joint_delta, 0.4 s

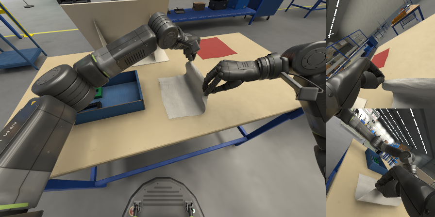R joints 65 53 -25 112 113 -72 -35, 476 -155 99, 11 43 -90, 12 89 44, 0, tips 15 47 123, 23 49 125, 4 50 127, -13 48 123, -27 49 109. L joints 104 8 -73 69 66 -48 19, 685 -132 98, 25 -26 -93, -64 67 -36, 0, tips 14 -45 124, 17 -53 126, 3 -44 123, -12 -47 121, -27 -49 110. Torso joints 117. Base. Head 0 39. Camera 215 -2 372, 57 0 -82, 0 -100 0

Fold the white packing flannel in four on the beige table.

R425545535479525499435501t504523488i495483492m500488494r500499500l500500500 L480433481437446523533500t505474487i502519492m502503498r500500500l500500500 B500500500
